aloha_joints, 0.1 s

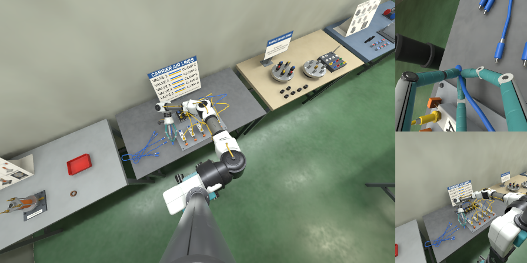R joints 72 15 -100 62 128 -92 62, 425 2 54, -75 26 -61, 58 -20 -79, 2, tips 0 -9 199, 5 3 200, -6 4 200. Torso joints 500. Base. Head -28 69. Camera 28 -31 1139, 32 -17 -93, -46 -89 0
[1.261, 0.253, -1.737, 1.087, 2.242, -1.611, 1.081, 0.01, 0.000, -0.009, 0.199, 0.005, 0.003, 0.200, -0.006, 0.004, 0.200, 0.500, 0.000, 0.000, 0.000, -0.482, 1.200]

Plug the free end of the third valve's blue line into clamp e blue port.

[1.322, 0.292, -1.739, 1.200, 2.234, -1.595, 1.134, 0.06, 0.000, 0.005, 0.194, -0.013, -0.007, 0.192, 0.012, -0.007, 0.192, 0.500, 0.000, 0.000, 0.000, -0.482, 1.200]
